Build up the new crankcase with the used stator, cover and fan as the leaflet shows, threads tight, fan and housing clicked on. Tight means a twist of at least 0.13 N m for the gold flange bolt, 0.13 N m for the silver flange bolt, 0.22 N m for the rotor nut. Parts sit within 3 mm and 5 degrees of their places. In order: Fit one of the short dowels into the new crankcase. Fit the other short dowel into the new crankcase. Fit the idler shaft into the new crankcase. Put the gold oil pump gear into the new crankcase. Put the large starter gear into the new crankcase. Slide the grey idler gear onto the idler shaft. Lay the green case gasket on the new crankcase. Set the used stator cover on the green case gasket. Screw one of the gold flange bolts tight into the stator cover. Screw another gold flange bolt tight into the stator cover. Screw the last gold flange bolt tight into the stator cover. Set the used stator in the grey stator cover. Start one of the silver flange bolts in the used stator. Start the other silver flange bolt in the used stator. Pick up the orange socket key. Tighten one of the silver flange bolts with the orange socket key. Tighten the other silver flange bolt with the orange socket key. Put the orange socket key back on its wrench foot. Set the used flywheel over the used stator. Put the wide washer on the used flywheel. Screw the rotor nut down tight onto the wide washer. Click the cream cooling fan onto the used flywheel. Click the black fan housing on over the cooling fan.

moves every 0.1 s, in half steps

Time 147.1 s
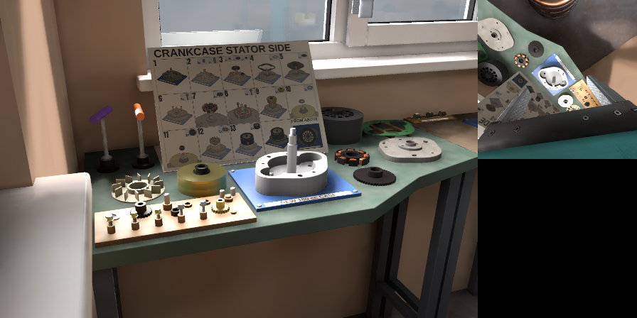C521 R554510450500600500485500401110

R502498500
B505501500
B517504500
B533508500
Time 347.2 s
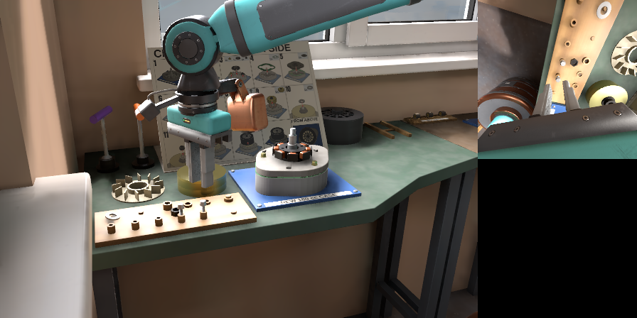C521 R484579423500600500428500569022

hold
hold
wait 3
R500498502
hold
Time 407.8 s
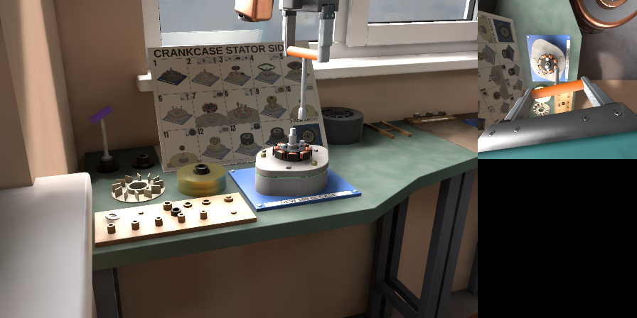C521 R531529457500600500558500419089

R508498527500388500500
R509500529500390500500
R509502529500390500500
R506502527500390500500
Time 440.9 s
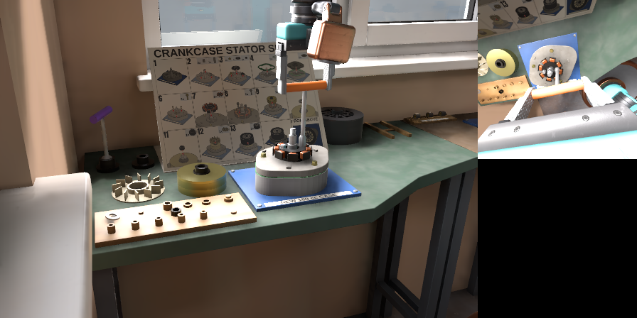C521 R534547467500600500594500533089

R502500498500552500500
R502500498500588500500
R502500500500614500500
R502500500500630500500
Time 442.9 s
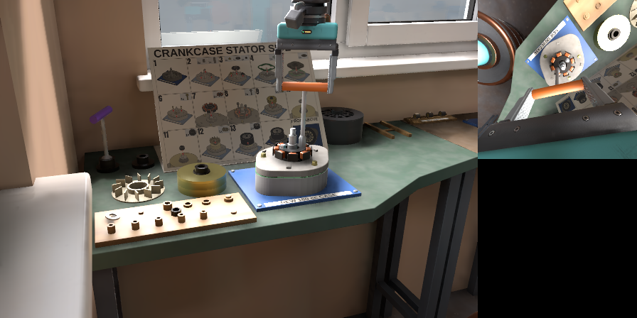C521 R533547467500600500405500531089

R502498500500630498500
R502498500500614498500
R502498500500590498500
R502498500500556498500
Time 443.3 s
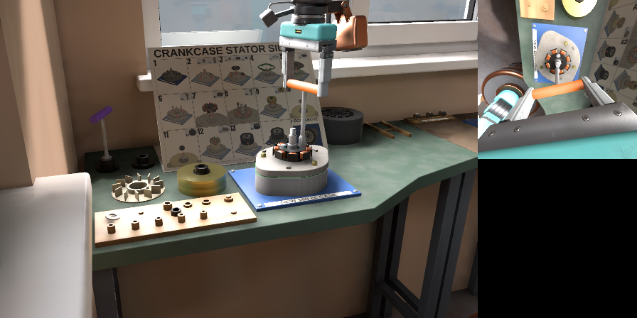C521 R533547467500600500448500585089

hold
hold
hold
hold
R504498497500492498500
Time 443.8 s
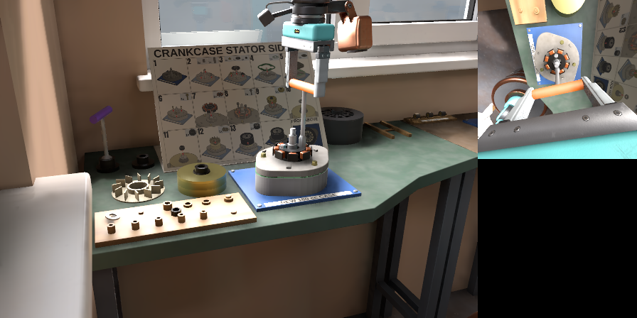C521 R533547467500600500457500590089

R504496497500482498500
R504486497500480500500
R503472495500486500500
R503458483500484500500
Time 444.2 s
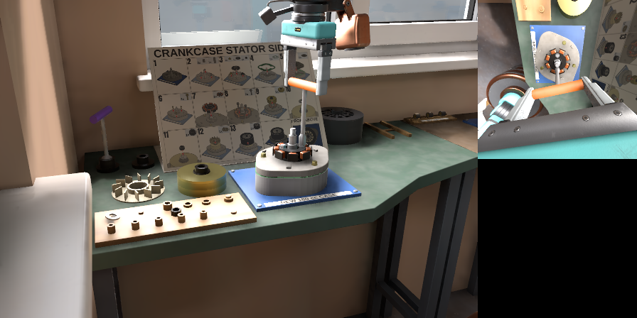C521 R533545467500600500448500586089

R502456461500472498500
R500468425500450500500
R495484395500434500500
R482498387500428500500
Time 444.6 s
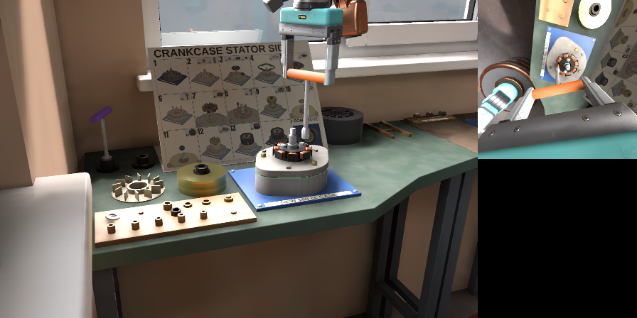C521 R533540456500600500428500569089

R462508401500428500500
R429516434498428500500
R404520467498428500500
R380524499498422500500
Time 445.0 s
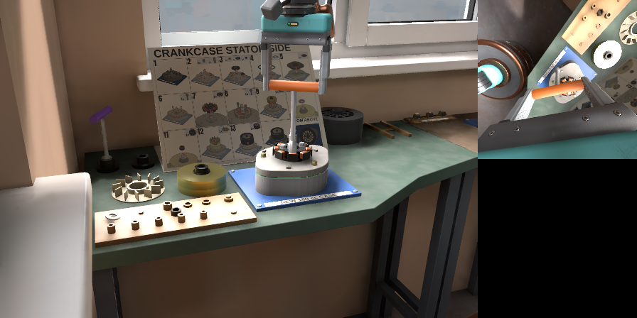C521 R522542443501600500405501530089

R369524519498418502500
R364524534498414502500
R363522540498412502500
R363522544500412502500
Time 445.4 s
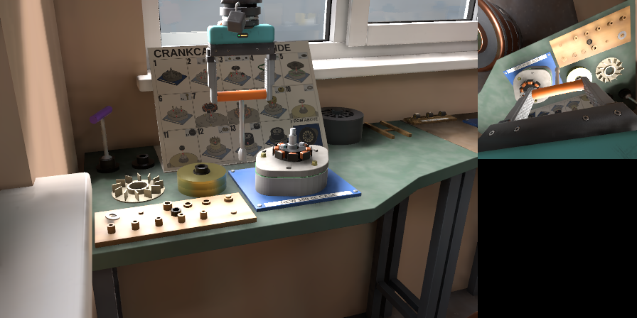C521 R498547447501600499402501478089

R364522546500412502500
R369522553500412502500
R372520563498412502500
R381518578498412502500
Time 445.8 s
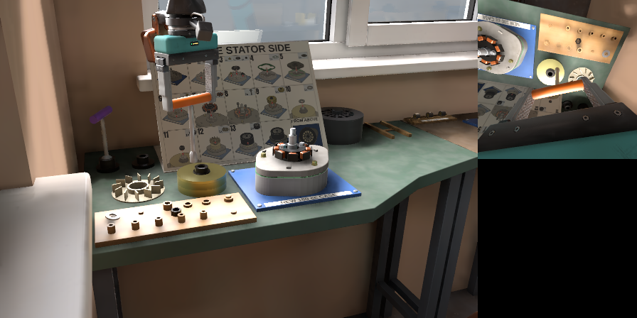C521 R474551456501600500429501430089

R387516591498412502500
R401512603500412502500
R411510613500412502500
R424508619500412502500
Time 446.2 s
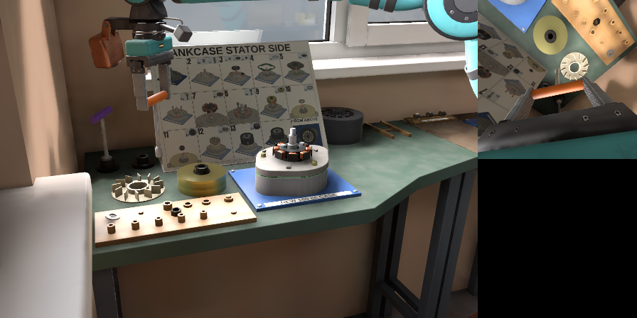C521 R455554474501600499476500403089

R430512619500414502500
R445520598500426502500
R461524571500444500500
R480518538500466500500
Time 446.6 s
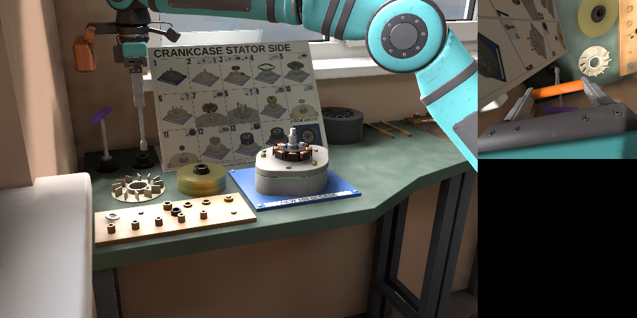C521 R444558493500600499523499403089

R492506515
hold
hold
hold
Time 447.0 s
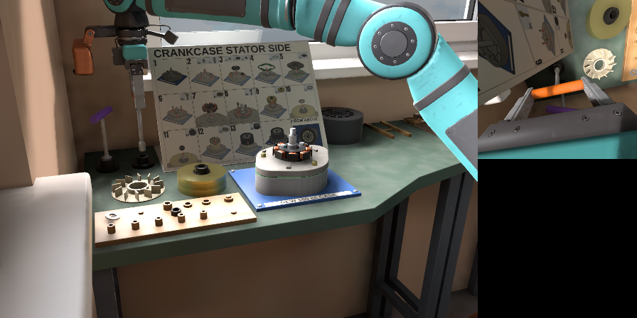C521 R443559495500600499530499405089

R502510498
R502522498
R502530498
R500528498
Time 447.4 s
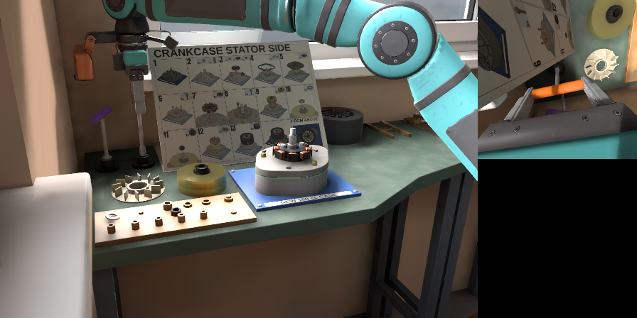C521 R443562495501600499530499404089

R502524498
R500530498
R500532498
hold
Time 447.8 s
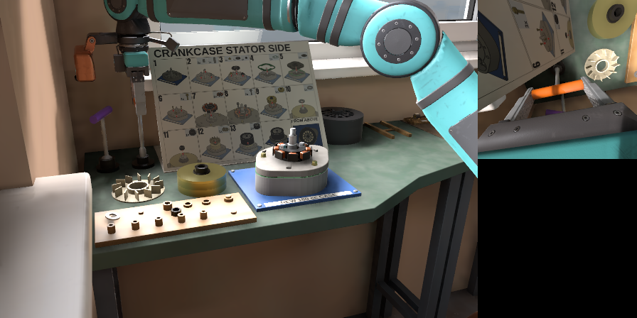C521 R443562495500600500530500404089

hold
R498518498
R498502500
R500488498
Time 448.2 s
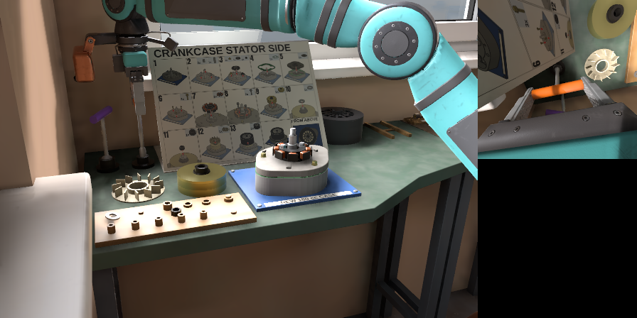C521 R443563495501600499530499404089

R502476498
R504472497
hold
hold
